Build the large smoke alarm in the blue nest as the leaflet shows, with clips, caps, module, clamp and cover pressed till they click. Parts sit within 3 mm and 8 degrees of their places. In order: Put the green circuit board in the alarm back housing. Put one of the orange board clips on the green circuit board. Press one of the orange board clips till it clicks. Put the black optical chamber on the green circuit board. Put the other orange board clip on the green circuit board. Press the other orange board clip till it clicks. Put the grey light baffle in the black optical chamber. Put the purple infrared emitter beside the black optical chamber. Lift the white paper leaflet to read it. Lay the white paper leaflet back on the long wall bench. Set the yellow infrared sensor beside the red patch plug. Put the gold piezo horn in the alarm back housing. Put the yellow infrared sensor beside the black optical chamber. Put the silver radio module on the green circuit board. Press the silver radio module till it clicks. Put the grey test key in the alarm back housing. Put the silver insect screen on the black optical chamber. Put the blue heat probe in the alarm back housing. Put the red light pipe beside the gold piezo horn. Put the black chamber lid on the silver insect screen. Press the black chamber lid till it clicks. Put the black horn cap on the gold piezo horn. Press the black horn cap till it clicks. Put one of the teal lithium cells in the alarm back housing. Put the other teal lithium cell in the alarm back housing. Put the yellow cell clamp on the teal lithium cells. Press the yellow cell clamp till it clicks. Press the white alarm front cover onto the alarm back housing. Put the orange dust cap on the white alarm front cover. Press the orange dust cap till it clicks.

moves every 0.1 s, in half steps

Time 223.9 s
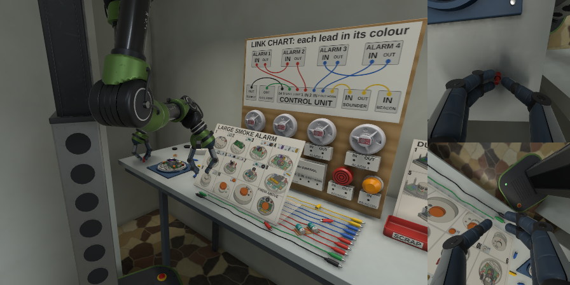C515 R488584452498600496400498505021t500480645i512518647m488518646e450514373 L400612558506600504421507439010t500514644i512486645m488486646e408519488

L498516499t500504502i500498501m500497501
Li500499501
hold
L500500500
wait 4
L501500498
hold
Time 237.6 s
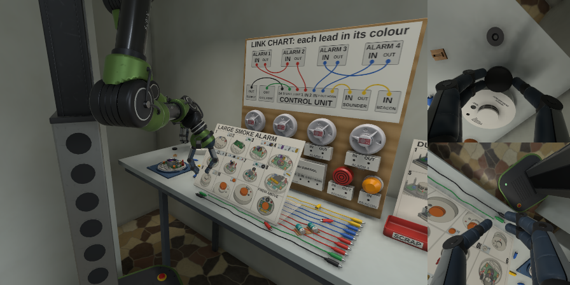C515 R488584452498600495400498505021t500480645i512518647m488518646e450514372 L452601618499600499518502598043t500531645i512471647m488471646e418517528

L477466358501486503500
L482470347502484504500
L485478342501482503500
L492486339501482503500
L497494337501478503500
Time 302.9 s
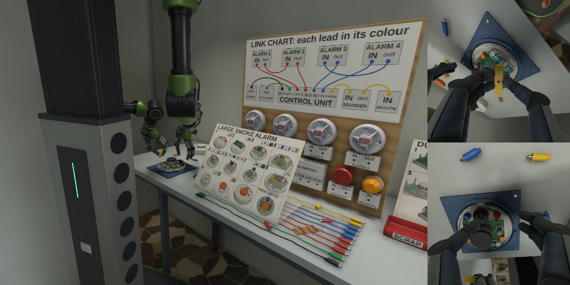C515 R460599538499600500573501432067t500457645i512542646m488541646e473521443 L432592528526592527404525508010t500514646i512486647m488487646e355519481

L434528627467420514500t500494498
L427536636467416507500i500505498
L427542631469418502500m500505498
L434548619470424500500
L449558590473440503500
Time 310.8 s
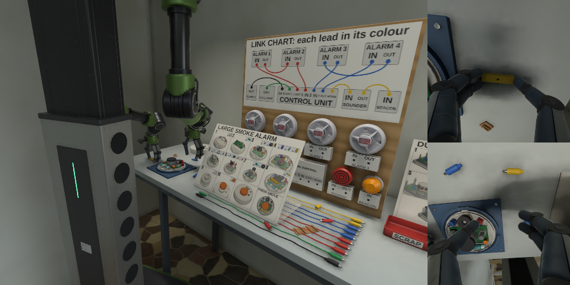C515 R472597533499600500573501432067t500457645i512542646m488541646e472521439 L412613563500600500427500569051t500534645i512465647m488467646e375521491

L499460498
L497456497
L499468498
L499484498
hold
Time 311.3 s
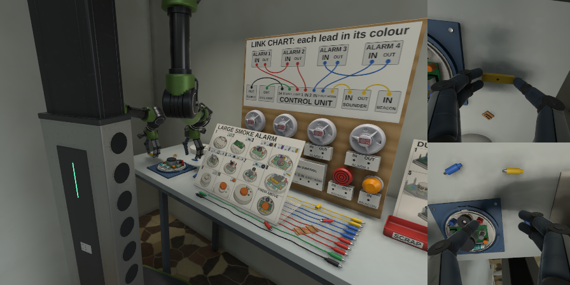C515 R472597533499600500573501432067t500457645i512542646m488541646e472521438 L412606563500600500427500569051t500534645i512465647m488467646e373521489

hold
hold
L504476492
L512456481
L531450455
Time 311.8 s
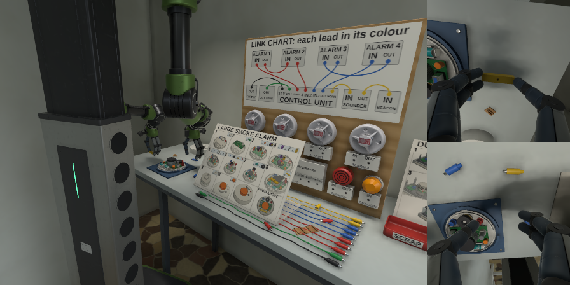C515 R472597533499600500573501432067t500457645i512542646m488541646e472521439 L414601562500600500427500569051t500534645i512465647m488467646e372521488

L549460428
L568470404498498501500
L578474390
L583478386497498499500
L578484390t500497500i500504499m500502500
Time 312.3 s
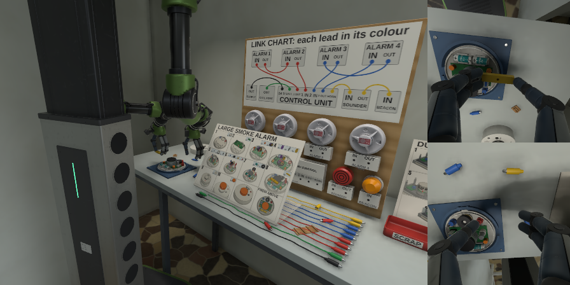C515 R472597533499600500573501432067t500457645i512542646m488541646e472521439 L429595541500600501427499568051t500534645i512465647m488467646e369521486

L566504409
L546530431496498499500
L526548459
L510550481
L502536495
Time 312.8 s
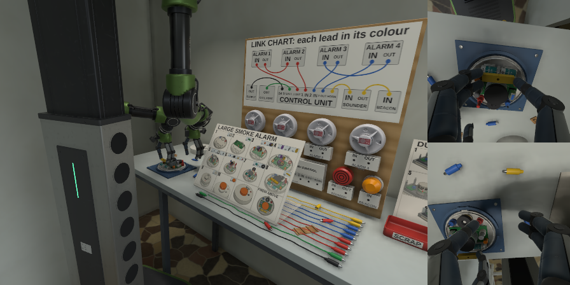C515 R472597533499600500573501432067t500457645i512542646m488541646e472521439 L437602529500600499426501567050t500534645i512465646m488467647e373521488

hold
hold
hold
hold
L497502497501504497500
L497506497503508497500
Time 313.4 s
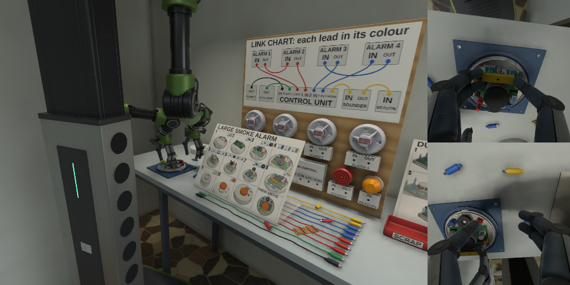C515 R472597533499600500573501432067t500457645i512542646m488541646e472521439 L437604529501600499427501568050t500534645i512465646m488467647e374521488

L497506497
L497504499
L497506499
L499510498
L499508498
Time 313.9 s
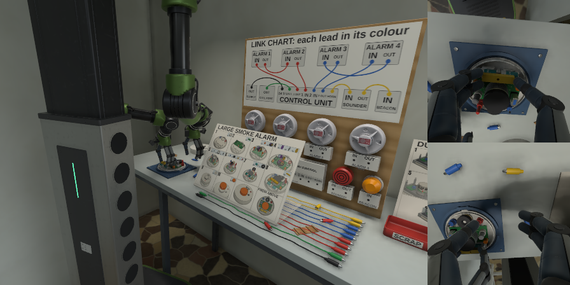C515 R472597533499600500573501432067t500457645i512542646m488541646e472521439 L437605529501600500428501570050t500534645i512465646m488467647e373521488

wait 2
Lt500498500i500503500
Lt500499500i500501500m500501500
Lt500501500i500499500m500499500
Lt500502500i500498500m500498500
Lt500504500i500496500m500496500
hold
Lt500503500i500498500m500497500
Lm500498500
L499498498
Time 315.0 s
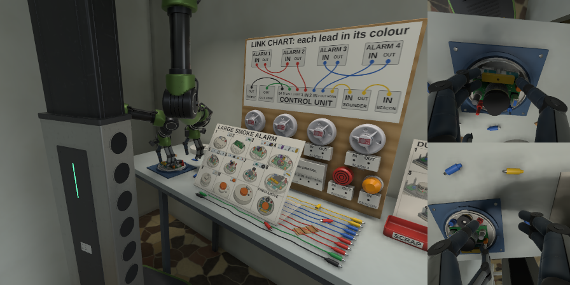C515 R472597533499600500573501432067t500457645i512542646m488541646e472521439 L437606529501600500428501570059t500538645i512462646m488463647e373521488

L501488497
L506476492
L517476481499502498500
L529486469497502499500
L537496461
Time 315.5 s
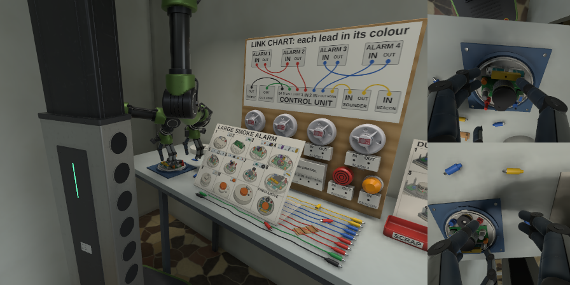C515 R472597533499600500573501432067t500457645i512542646m488541646e472521439 L441602526502600499429502570059t500539645i512462646m488462647e373521488

L537502461497500499500
L524502472497500499500
hold
L502498495
hold
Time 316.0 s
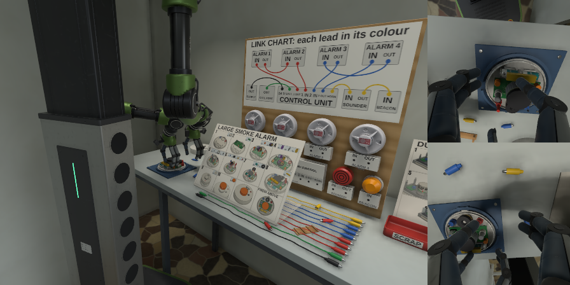C515 R472597533499600500573501432067t500457645i512542646m488541646e472521439 L445603522502600498429503570059t500539645i512462646m488462647e377521489

hold
L498502501
L498506501
L498512501
L497516499
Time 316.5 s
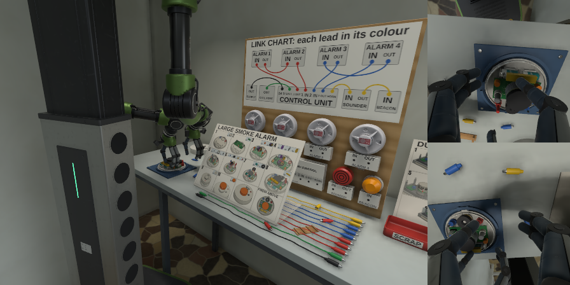C515 R472597533499600500573501432067t500457645i512542646m488541646e472521439 L445604522502600498429503570059t500538645i512462646m488462647e377521489

L497516499
L497520499
L497522499t500501501
L497524499
hold
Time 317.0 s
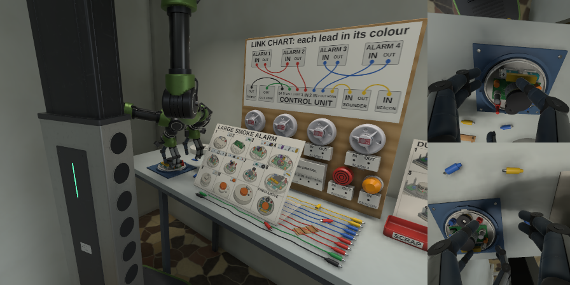C515 R472597533499600500573501432067t500457645i512542646m488541646e472521439 L445604522501600500428500570059t500539644i512462646m488462647e378520489

L496520499t500501502
L496506499
L497488499
L497470497t500502502
L497454499
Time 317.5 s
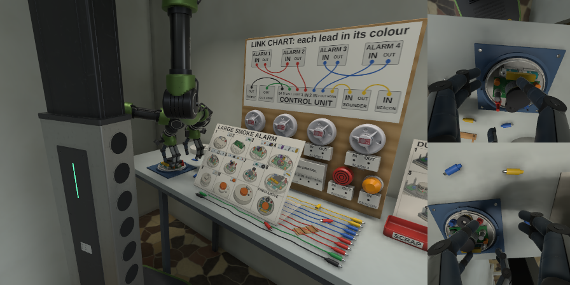C515 R472597533499600500573501432067t500457645i512542646m488541646e472521439 L445602522502600499429502570061t500540646i512462646m488462647e377521489

L497460497t500500499
Lt500499499
hold
hold
hold
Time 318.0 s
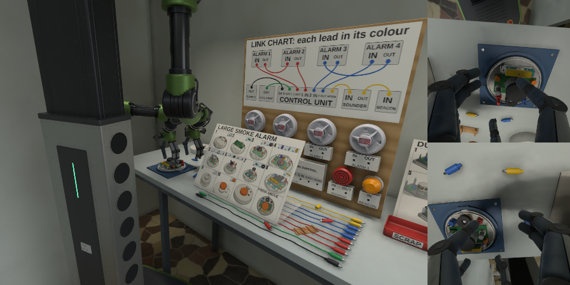C515 R472597533499600500573501432067t500457645i512542646m488541646e472521439 L445598522502600498429503570060t500539646i512462646m488462647e375521488

R495470491 L472496499t500504500i500496500m500496500
R489442474 L442492497
R472430440 L409488494m500496500
R459438406 L391486492
R445446379 L375486489501500502500
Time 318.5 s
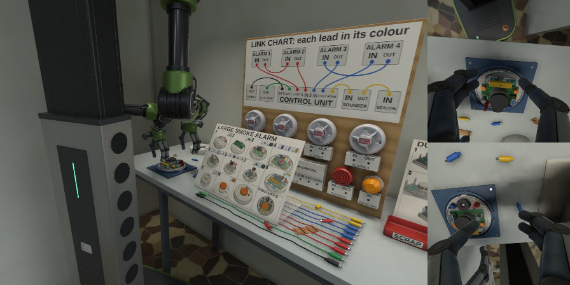C515 R468585522499600500573501432067t500457645i512542646m488541646e471519428 L429596521502600498429503570067t500543646i512458646m488459647e363520485

R440450366 L366486486
R442454364 L357488486503500503500
R447466374 L356490487
R461504406 L357490480503500503500
R474538439 L358490469
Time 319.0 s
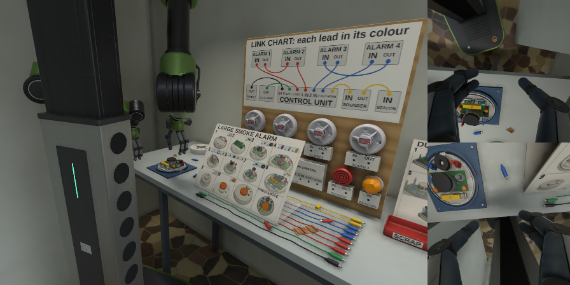C515 R457580496499600500573501432067t500457645i512542646m488541646e475510401 L398593517501600499429501570068t500543646i512458646m488458647e338513472

R488542470 L363488459
R494526489 L365488452
L376488448
R500502500 L387490449503500501500
L404492455
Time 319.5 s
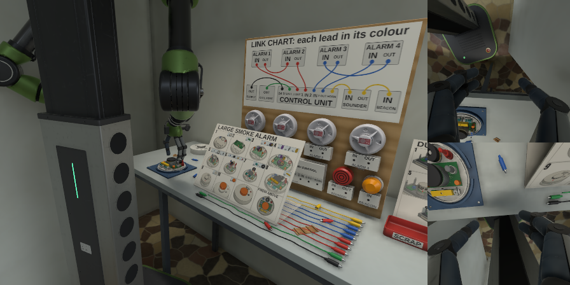C515 R455584494499600500573501432067t500457645i512542646m488541646e477509399 L370591506500600500429500570068t500543646i512458646m488458647e318498456

L421494462
L449496476
hold
hold
hold
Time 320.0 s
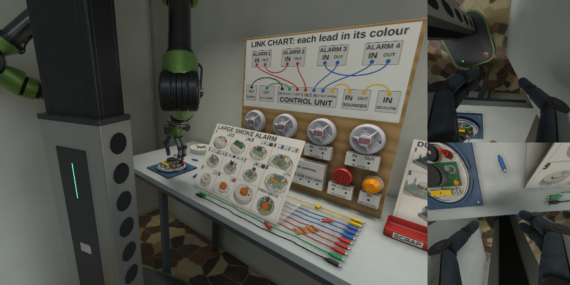C515 R456584494499600500573501432067t500457645i512542646m488541646e477509399 L362590502500600501429500570068t500543646i512458646m488458647e316490445

hold
hold
hold
hold
R501502502 L503500501
hold
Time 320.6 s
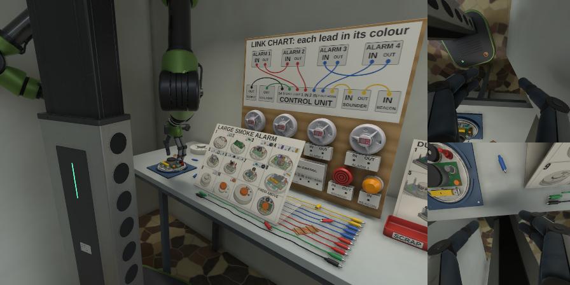C515 R455584494499600500573501432067t500457645i512542646m488541646e477509399 L362590502500600500429500570068t500543646i512458646m488458647e316490445

hold
hold
hold
B501496494
B503489482
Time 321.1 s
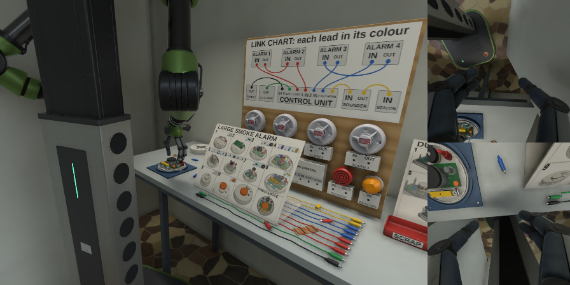C515 R457584494499600500572500431067t500457645i512542646m488541646e478509398 L363590503500600500430500571068t500543646i512458646m488458647e317490445

R504500501 B505480469
B507472458
B508465448
B509460439
B510455432
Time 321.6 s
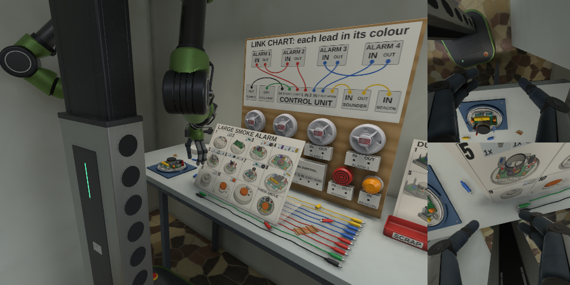C515 R483584481499600500558501418067t500457645i512542646m488541646e484509385 L393590508500600500444500583068t500543646i512458646m488458647e333490458

B510452427
B510450424
B510450423
B510451424
B510453428
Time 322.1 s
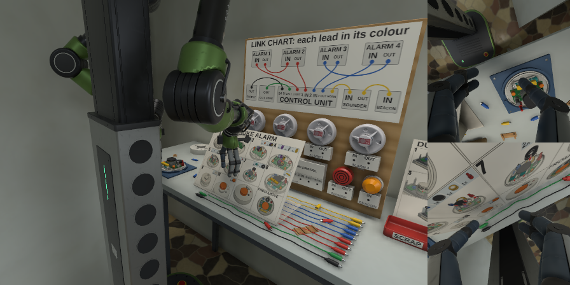C515 R516584453499600500533501405067t500457645i512542646m488541646e490509361 L437590504500600500470500595068t500543646i512458646m488458647e366490473

B509456433
B508461441
B507468450
B506475461
B504483473
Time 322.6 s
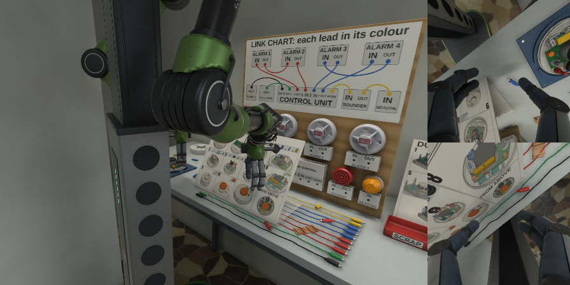C515 R533584429499600501514501401067t500457645i512542646m488541646e490509342 L465590494500600501489499599068t500543646i512458646m488458647e392490478

B503491486
hold
hold
hold
hold
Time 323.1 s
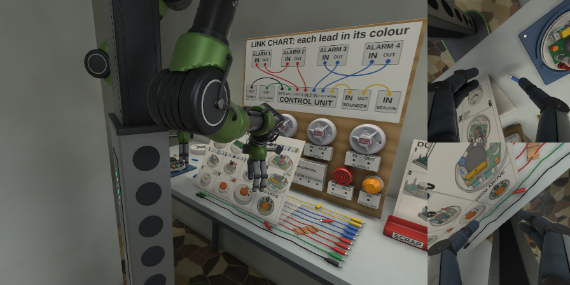C515 R534584428499600500513501401067t500457645i512542646m488541646e490509340 L467590494500600500490500599068t500543646i512458646m488458647e395490478

hold
R502500497
hold
hold
hold
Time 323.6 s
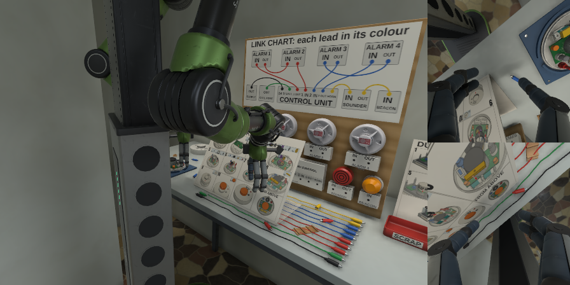C515 R534584427499600501513501401067t500457645i512542646m488541646e490509340 L467590494500600500490500599068t500543646i512458646m488458647e395490478

L514474508501500503500
L528446515501500505500
L552420526503498511500
L566406537503498514500
L580394550504496516500
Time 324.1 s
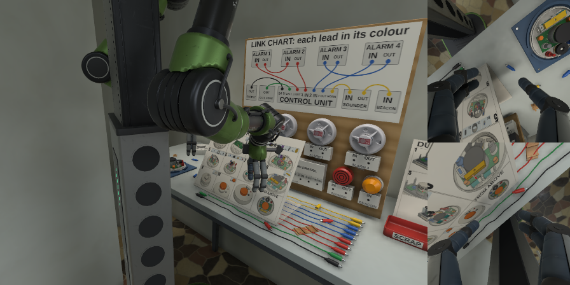C515 R534584427499600501513501401067t500457645i512542646m488541646e490509340 L476576499494600501489498599068t500543646i512458646m488458647e400494461

L583384559504496516500
L579376566504496516500
L571372573505494515500
L558374582504494512500
L547386596504494509500
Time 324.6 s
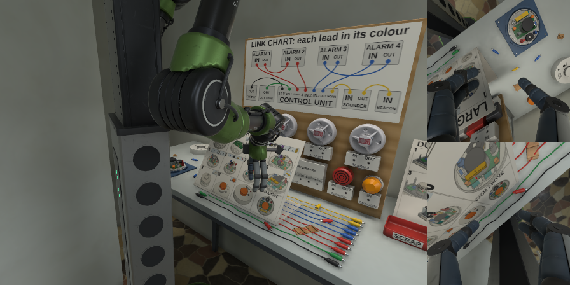C515 R534584428499600501513501401067t500457645i512542646m488541646e490509340 L491549515484599504486494599068t500543646i512458646m488458647e424510458

L528428617501494505500
L511478637501494503500
L492530645501494498500
L482566643502496497500
L477588635501496494500
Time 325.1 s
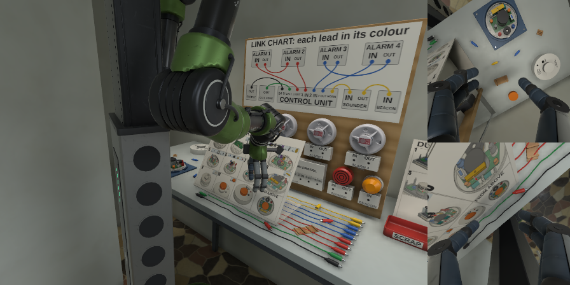C515 R534584427499600501513501401067t500457645i512542646m488541646e490509340 L492549544483599503481494598068t500543646i512458646m488458647e451518460

L476596630502498492500
L475600627501498491500
L475600627501498491500
L476600630501498491500
L476598630502498489500
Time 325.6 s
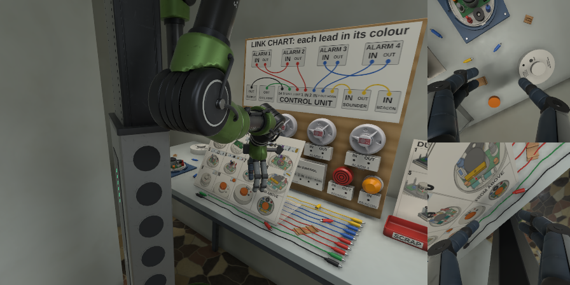C515 R534584427499600501513501401067t500457645i512542646m488541646e490509340 L486570573489599501479497598068t500543646i512458646m488458647e463521473

L476596630500498488500
L476594630500498488500
L478590627500498488500
L480586619500498488500
L482578604
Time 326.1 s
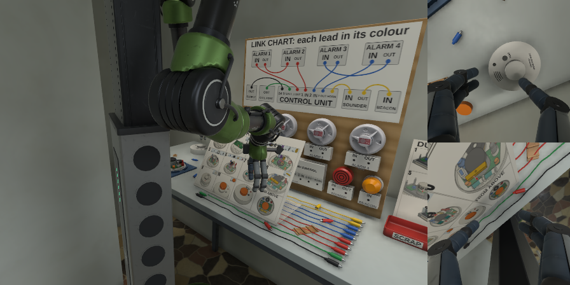C515 R534584428499600501513501401067t500457645i512542646m488541646e490509340 L481590602497600499477500597068t500543646i512458646m488458647e470518499

L485568587500500493500
L493546554501500494500
L498524522
L502508501
hold
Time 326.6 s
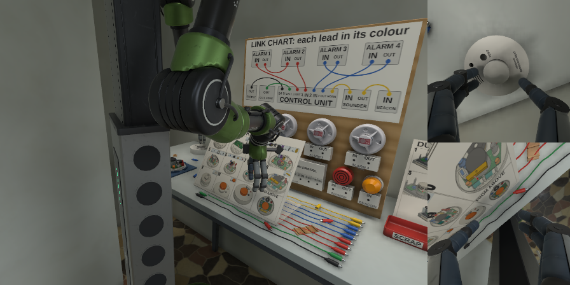C515 R534584428499600500513501401067t500457645i512542646m488541646e490509340 L479597612500600499477501597068t500543646i512458646m488458647e471513514

hold
hold
hold
hold
L499498497
hold
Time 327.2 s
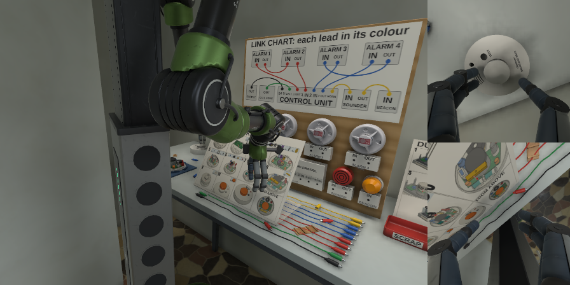C515 R534584428499600500513501401067t500457645i512542646m488541646e490509340 L480597611500600500477500597068t500543646i512458646m488458647e471513514

hold
L500510493t500498500i500502500m500502500
L501520491t500491499i500507500m500507500
L502530492t500497500i500503500m500503500
L502532497t500488498i500510499m500510499
L501530498t500502500i500499500m500499500
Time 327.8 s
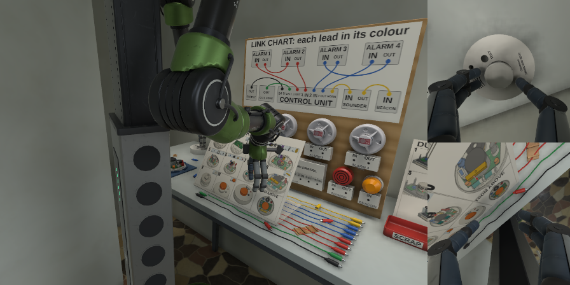C515 R534584428499600500513501401067t500457645i512542646m488541646e490509340 L480602610500600500477500597057t500537645i512463646m488463646e471512515

L499524497
Lt500506501
hold
L499500497
hold
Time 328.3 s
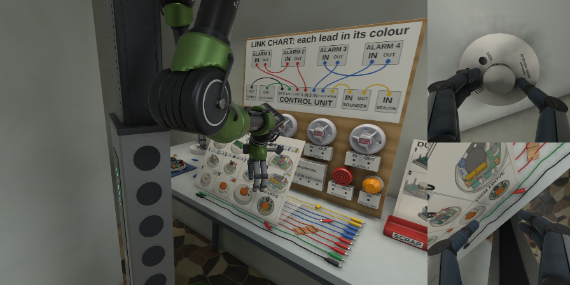C515 R534584428499600500513501401067t500457645i512542646m488541646e490509340 L480606610500600500477500597061t500540646i512461646m488462647e471511517

hold
L499498502t500496500i500504500m500504500
Lt500493500i500507500m500506500
L499498502t500496500i500503500m500503500
L500498500t500493499i500506500m500506500
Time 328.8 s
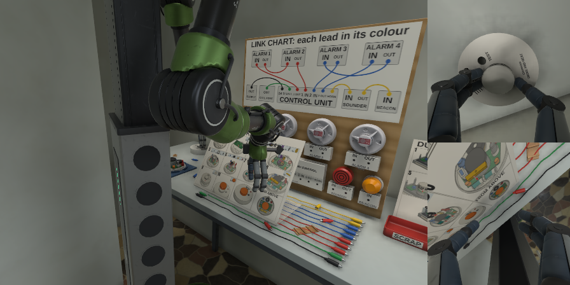C515 R534584428499600500513501401067t500457645i512542646m488541646e490509340 L480606611500600500477500597052t500535645i512466646m488466647e471511518

Lt500491498i500507499m500507499
hold
Lt500491499i500508499m500508499
hold
L499492497
L499486497
L498478499
L498470499
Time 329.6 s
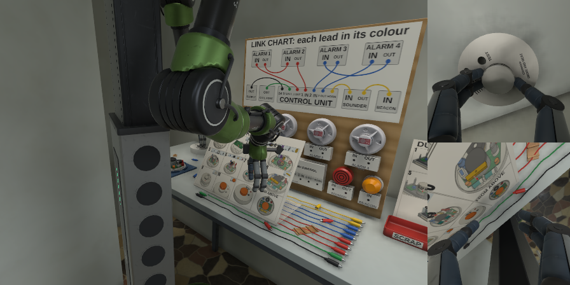C515 R534584428499600500513501401067t500457645i512542646m488541646e490509340 L480604611500600500477500597049t500534645i512467647m488467647e471511517

L499460497
L499454497
L499464497
L499480497
hold
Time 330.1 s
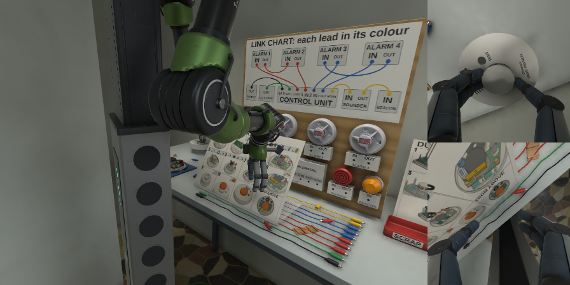C515 R534584428499600500513501401067t500457645i512542646m488541646e490509340 L480597611500600500477500597049t500534645i512467647m488467647e471513513

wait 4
L498496499
hold
hold
hold
L494476487502494501500
L487458471502484501500
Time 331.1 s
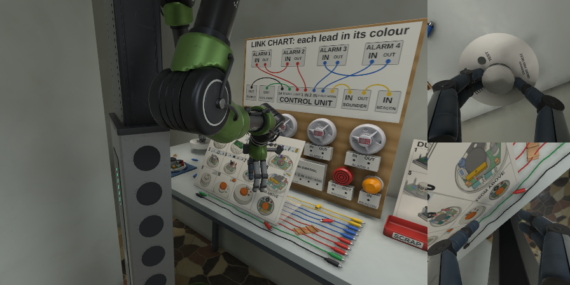C515 R534584428499600500513501401067t500457645i512542646m488541646e490509340 L479595610500600500475500597049t500534645i512467647m488467647e470513513

L473454444500468500500
L461466418500452500500
L450478393500436500500
L440486378499426502500
L435488368499420502500
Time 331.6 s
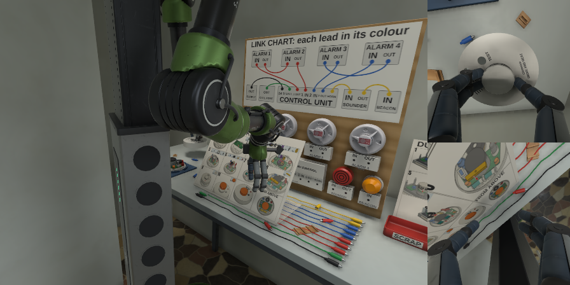C515 R534584428499600500513501401067t500457645i512542646m488541646e490509340 L470589590500600500438500578049t500534645i512467647m488467647e468519494

L433490364499416502500
L432490361499414502500
L432490361497414501500
L432490361497414501500
L434492362497416501500
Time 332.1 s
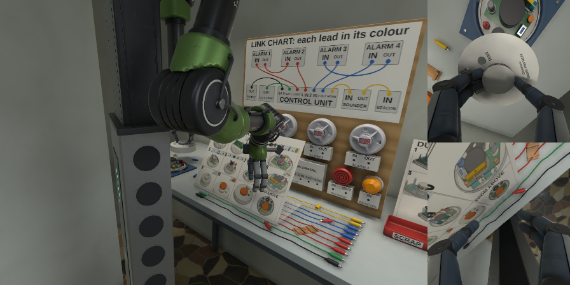C515 R534584428499600500513501401067t500457645i512542646m488541646e490509340 L455587560500600500403500525049t500534645i512467647m488467647e464521472

L437494369497418501500
L440500378497424501500
L451518398497438501500
L464538425497454501500
L480552455499474502500
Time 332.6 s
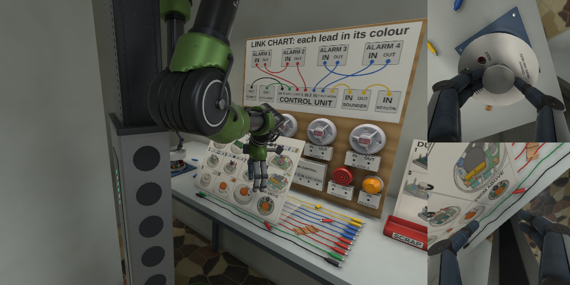C515 R534584427499600501513501401067t500457645i512542646m488541646e490509340 L445590537500600500403500477049t500534645i512467647m488467647e465519457

L491552480499488502500
L497536493
hold
hold
hold
L501506503
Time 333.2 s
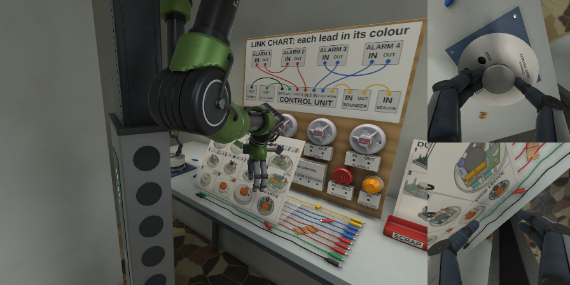C515 R534584428499600501513501401067t500457645i512542646m488541646e490509340 L444596536500600499404500474049t500534645i512467647m488467647e466519457

L501512505501498498500
L500512504
L499508502
L500508500
L501512498
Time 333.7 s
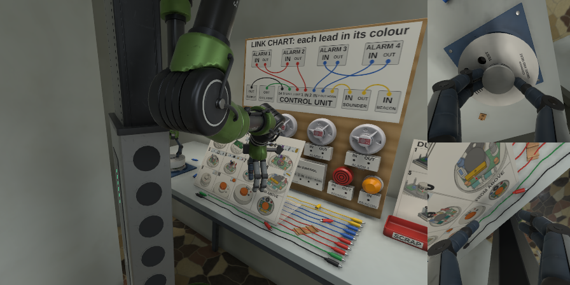C515 R534584428499600501513501401067t500457645i512542646m488541646e490509340 L444599537501600500404500473049t500534645i512467647m488467647e466519459

L501516498
L499518497
L498512499
L498506499
hold
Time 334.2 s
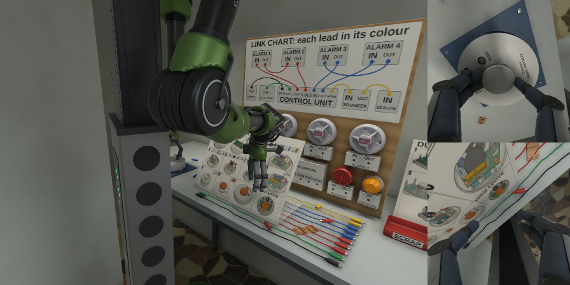C515 R534584428499600501513501401067t500457645i512542646m488541646e490509340 L444602536500600500404500473049t500534645i512467647m488467647e466519459

L500500500
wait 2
L500502500
L500508500
L500512500
L500516500
L500520500
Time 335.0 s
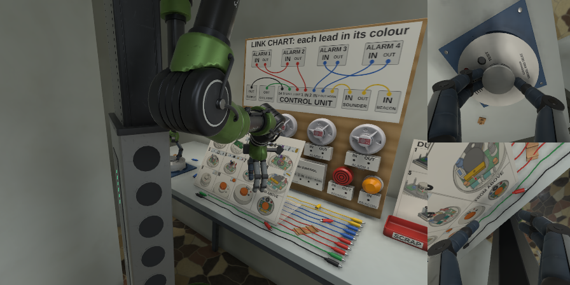C515 R534584427499600501513501401067t500457645i512542646m488541646e490509340 L444602536500600500404500473049t500534645i512467646m488468646e465519460

L500522500
hold
L500522500
hold
L498520499
L498510499
L498500499
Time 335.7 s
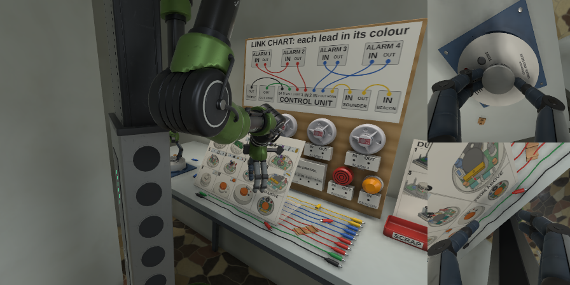C515 R534584427499600501513501401067t500457645i512542646m488541646e490509340 L444602536500600500404500473049t500534645i512467646m488467646e465519460

L500498500
hold
L500498500
hold
hold
